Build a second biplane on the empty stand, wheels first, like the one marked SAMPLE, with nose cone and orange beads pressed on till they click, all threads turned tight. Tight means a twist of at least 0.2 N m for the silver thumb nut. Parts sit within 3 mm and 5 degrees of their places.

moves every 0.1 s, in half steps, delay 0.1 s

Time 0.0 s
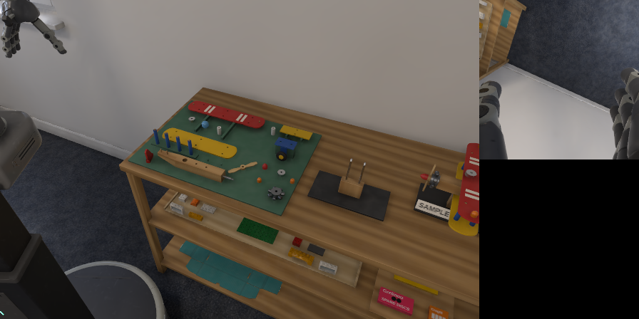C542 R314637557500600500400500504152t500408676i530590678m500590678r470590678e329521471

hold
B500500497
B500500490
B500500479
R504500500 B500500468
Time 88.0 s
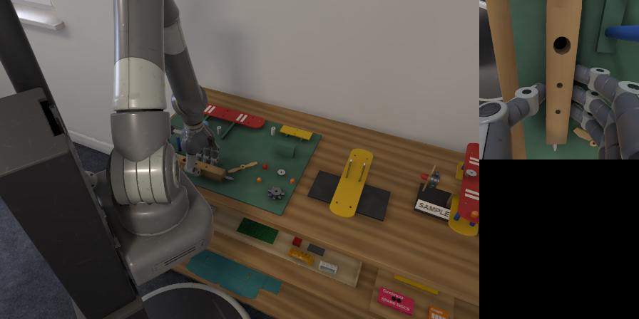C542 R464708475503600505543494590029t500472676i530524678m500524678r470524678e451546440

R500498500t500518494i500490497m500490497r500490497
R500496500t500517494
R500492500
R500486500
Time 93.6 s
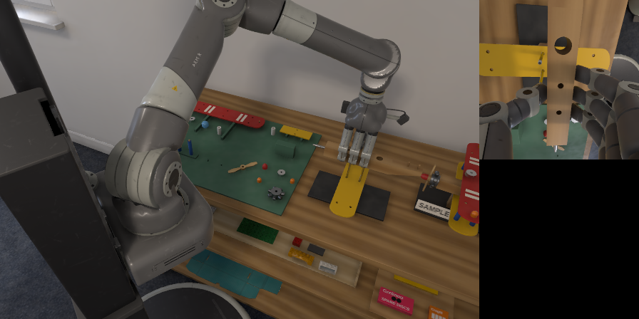C542 R581667443497600493456492411026t500474675i530524677m500524677r470524677e489567450

R521508519
R521510519
R515510513
R510510506
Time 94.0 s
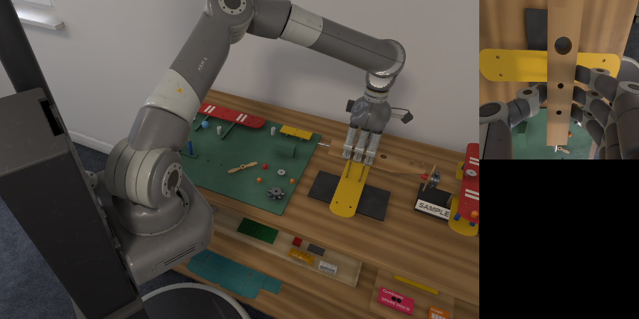C542 R586670447497600493456492410026t500474675i530524677m500524677r470524677e493571451

R504508504
R502508502
R500508500
R500508500
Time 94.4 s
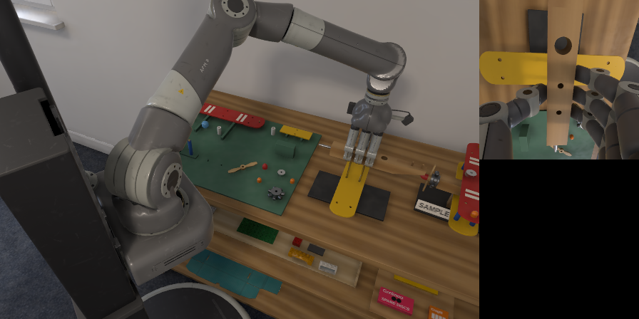C542 R587672448497600493456492411026t500474675i530524677m500524677r470524677e494573451

hold
R500502500
hold
hold
hold
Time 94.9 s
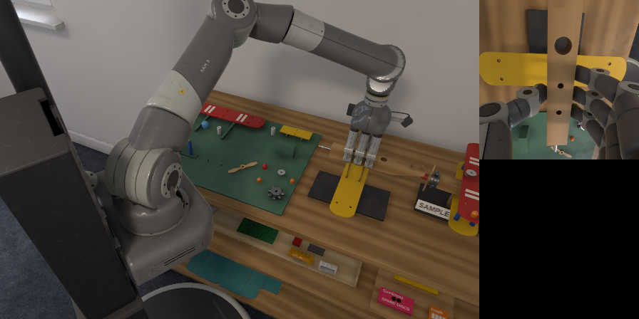C542 R587673448497600493456492411026t500474675i530524677m500524677r470524677e494574451

R498500498
R498502498
hold
hold
R500502500
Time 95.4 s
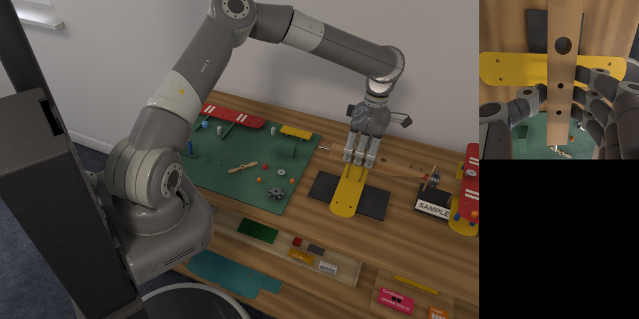C542 R586673448497600493456492410026t500474675i530524677m500524677r470524677e494574451

R500506500
R500506500
R500504500
R500502500
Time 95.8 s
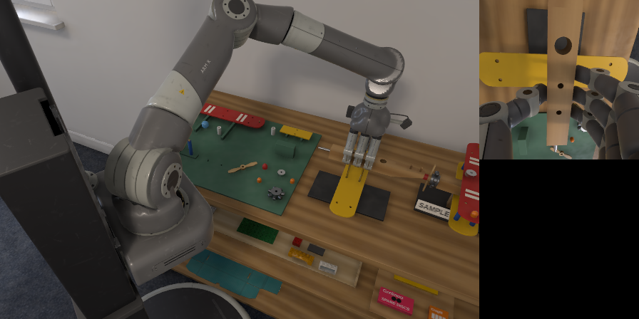C542 R586675448497600493456492410026t500474675i530524677m500524677r470524677e495574451

R500502500
hold
hold
Rt500516495
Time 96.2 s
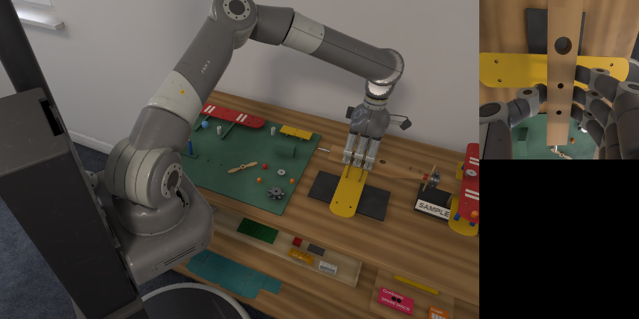C542 R586675448497600493456492411026t500474675i530524677m500524677r470524677e495575452

hold
hold
hold
R500500500500500502500
R500506500
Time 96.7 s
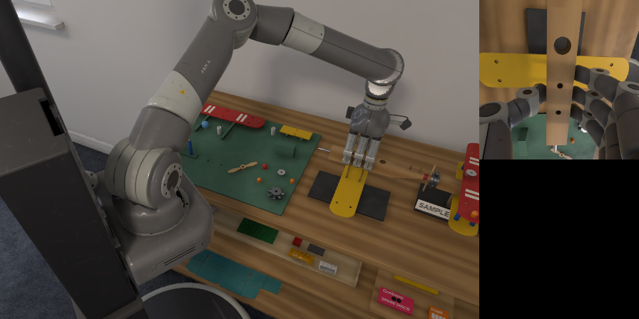C542 R586675448497600493456492410027t500474675i530524677m500523677r470524677e495575452

R500512498
R500516498
R500522500
R500526500e502520510
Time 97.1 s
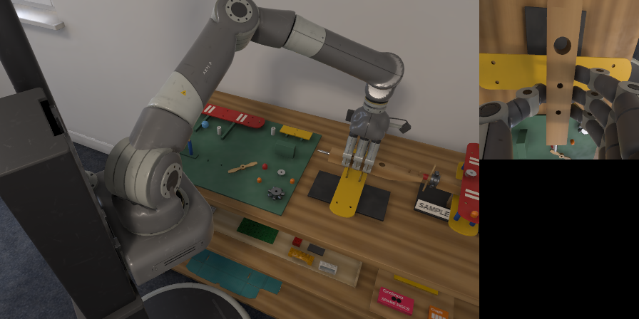C542 R586678448496600493456492410027t500474675i530524677m500523677r470524677e496576452

R500530500
R500530500
R500530500
R500528500
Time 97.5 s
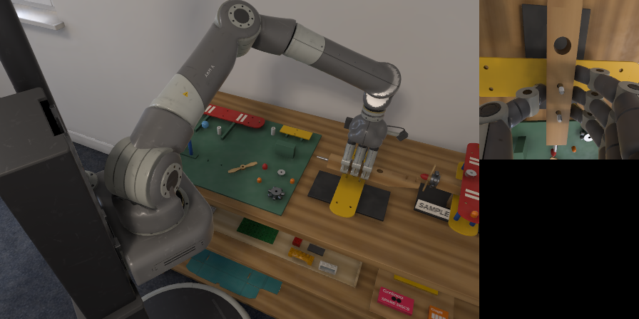C542 R587684448496600493456492411027t500474675i530524677m500523677r470524677e497580453

R500526500
R500522500
R498516500
R500508500
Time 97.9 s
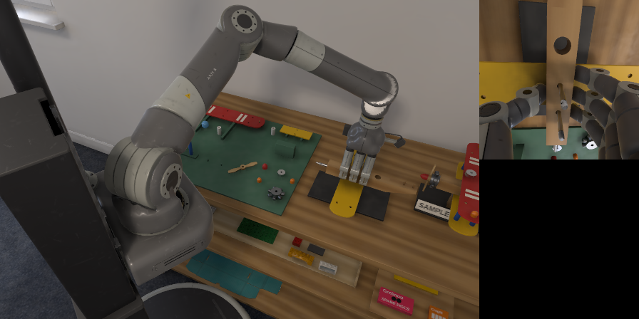C542 R587691448496600493456492411027t500474675i530524677m500523677r470524677e498583454

R500504500
hold
hold
Rt500513496i500493498m500492498r500493498
Rt500504499i500498500m500497500r500498500
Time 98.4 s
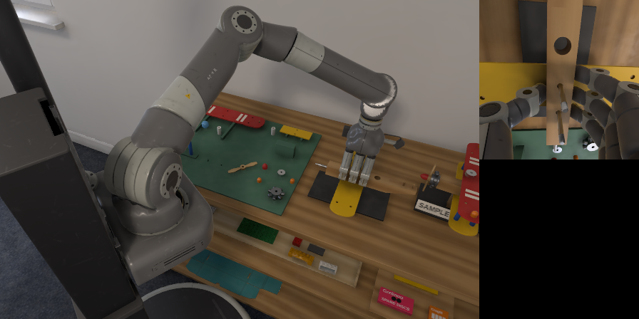C542 R586692448497600493456492411027t500474675i530524677m500523677r470524677e498584454

Rt500499500i500501500m500501500r500501500
Rt500498500i500502500m500502500r500502500
Rt500497500i500503500m500503500r500503500
Rt500496500i500504500m500504500r500504500
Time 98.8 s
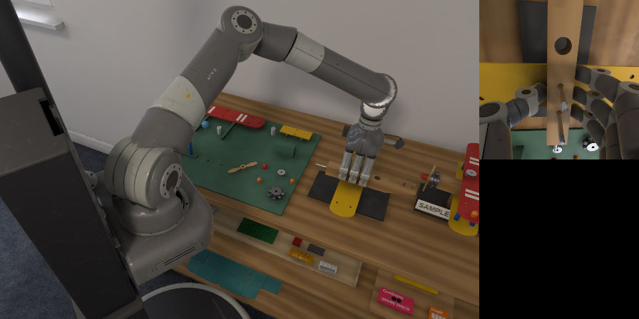C542 R586692448497600493456492411030t500472676i530526678m500526678r470526678e498584454

Rt500493500i500506500m500506500r500506500
Rt500495500
hold
Ri500502500m500502500r500502500
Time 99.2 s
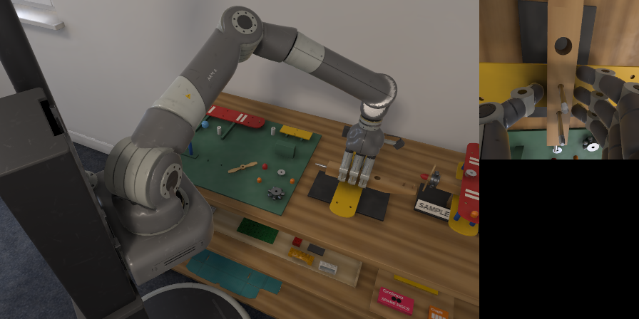C542 R586692448496600493456492411042t500466676i530531678m500531678r470531678e498584454

hold
R500498500
R500492500
R500484502
R500476502
R502470502
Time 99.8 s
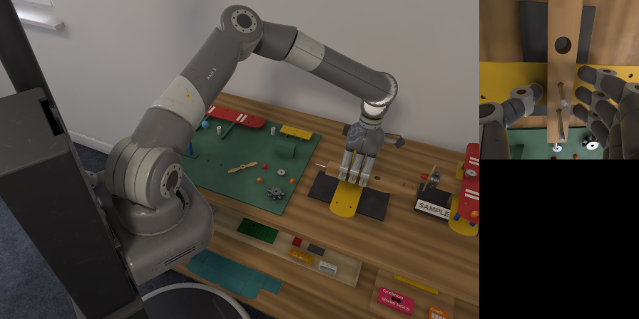C542 R586690448496600493456492411043t500466676i530532678m500532678r470532678e498583454

R502470502
R502476502
R500482500
hold
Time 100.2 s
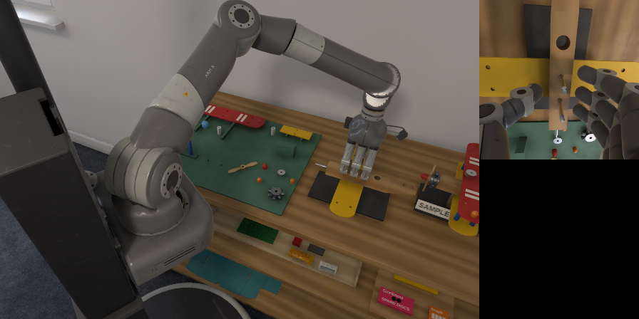C542 R587684449497600493456492410043t500466676i530532678m500532678r470532678e497580453

R500498500
R500500500
hold
Rt500499500i500501501r500501500
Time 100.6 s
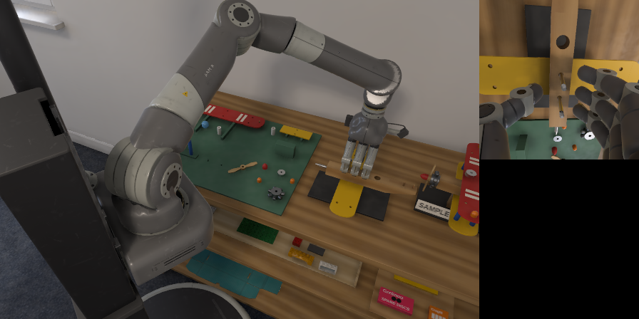C542 R587683449496600493456492411043t500466676i530532678m500532678r470532678e497579453

Rt500491503i500514503m500509502r500514503
Rt500472506i500543503m500527505r500543503
Rt500454504i500565494m500540504r500566494
Rt500450498i500574479m500549498r500574479
